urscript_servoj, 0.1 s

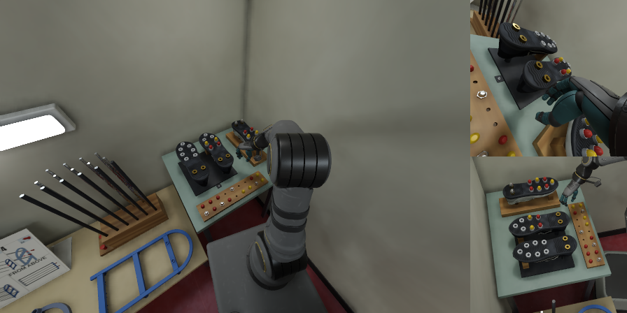R joints 3 12 -21 118 56 43 -97, 460 -60 934, 1 0 -100, 82 57 1, 25, tips 13 21 105, 20 58 105, 5 58 105. Torso joints 520. Base. Camera 14 134 1490, 63 -21 -75, -32 -95 0
servoj([0.0555, 0.2035, -0.3585, 2.0642, 0.9786, 0.7582, -1.7016])
rq_move(177)
set_thumb([0.013, 0.021, 0.105])
set_index([0.020, 0.058, 0.105])
set_middle([0.005, 0.058, 0.105])
set_torso([0.520])
set_base([0.000, 0.000, 0.0000])

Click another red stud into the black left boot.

servoj([0.1539, 0.2562, -0.3697, 2.1706, 1.1198, 0.7426, -1.9490])
set_thumb([0.013, 0.021, 0.104])
